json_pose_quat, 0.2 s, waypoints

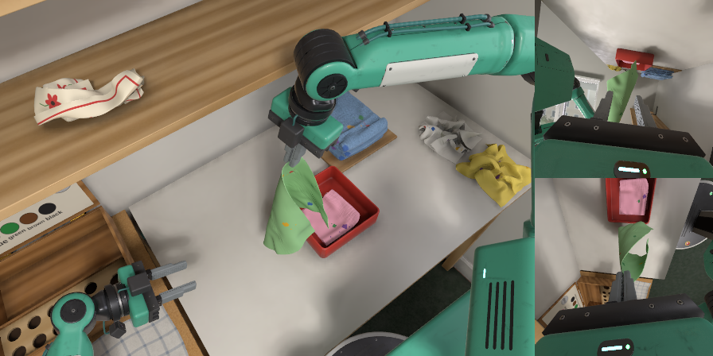R 480 49 415, 14 16 -98, -95 -25 -17, 2. L 486 316 207, -4 -94 -34, 100 -4 -1, 40. Base. Camera 134 279 938, 52 -26 -81, -53 -84 -7
{"right": {"position": [0.480, 0.049, 0.415], "rotation": [0.106, -0.789, 0.605, -0.005], "gripper": 0.002}, "left": {"position": [0.486, 0.316, 0.207], "rotation": [0.394, 0.591, 0.568, -0.415], "gripper": 0.040}, "base": [0.000, 0.000, 0.000]}

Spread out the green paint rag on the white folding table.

{"right": {"position": [0.479, 0.050, 0.416], "rotation": [0.083, -0.773, 0.628, -0.030], "gripper": 0.000}, "left": {"position": [0.485, 0.316, 0.208]}}
